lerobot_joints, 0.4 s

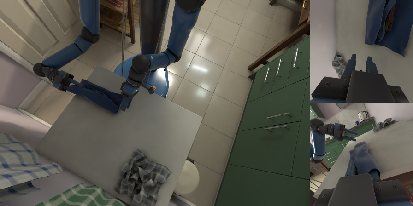R joints 17 13 81 88 -107 -72, 498 -120 808, 0 100 -5, 97 -1 -26, 28. L joints -18 -9 140 -13 -84 -77, 479 140 845, 75 -1 -66, -66 1 -75, 30. Torso joints 515. Base. Camera 606 305 1521, -30 -6 -95, -44 89 8
{"right_j1.pos": 17.0, "right_j2.pos": 13.0, "right_j3.pos": 81.1, "right_j4.pos": 88.3, "right_j5.pos": -107.0, "right_j6.pos": -71.8, "right_grip.pos": 30, "left_j1.pos": -17.7, "left_j2.pos": -9.3, "left_j3.pos": 139.8, "left_j4.pos": -12.8, "left_j5.pos": -83.6, "left_j6.pos": -77.3, "left_grip.pos": 32, "t1.pos": 515.0, "forward.pos": 0.0, "left.pos": 0.0, "turn_left.pos": 0.0}

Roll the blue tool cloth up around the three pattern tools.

{"right_j1.pos": 17.1, "right_j2.pos": 12.5, "right_j3.pos": 81.2, "right_j4.pos": 88.2, "right_j5.pos": -106.9, "right_j6.pos": -84.1, "right_grip.pos": 25, "left_j1.pos": -17.7, "left_j2.pos": -9.3, "left_j3.pos": 139.8, "left_j4.pos": -12.8, "left_j5.pos": -83.6, "left_j6.pos": -77.3, "left_grip.pos": 32, "t1.pos": 515.0, "forward.pos": 0.0, "left.pos": -0.2, "turn_left.pos": 0.0}
